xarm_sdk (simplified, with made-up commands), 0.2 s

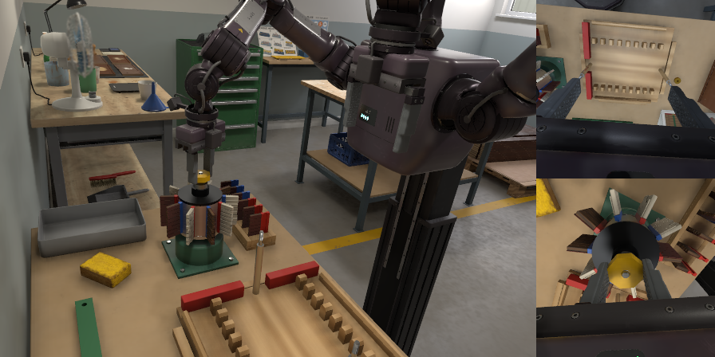R 541 -96 218, 0 0 -100, -87 -50 0, 40. L 375 239 423, 0 0 -100, 0 100 0, 110. Base. Camera 812 688 609, -45 -79 -43, -89 46 9
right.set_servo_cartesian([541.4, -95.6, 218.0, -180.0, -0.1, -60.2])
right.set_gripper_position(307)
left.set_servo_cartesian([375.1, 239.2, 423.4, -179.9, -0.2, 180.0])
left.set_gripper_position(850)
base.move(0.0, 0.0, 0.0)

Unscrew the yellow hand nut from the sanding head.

right.set_servo_cartesian([540.8, -95.7, 219.3, -180.0, -0.1, -34.7])
right.set_gripper_position(3)
left.set_servo_cartesian([374.8, 239.2, 423.5, -180.0, -0.1, 180.0])
base.move(0.0, 0.1, 0.0)
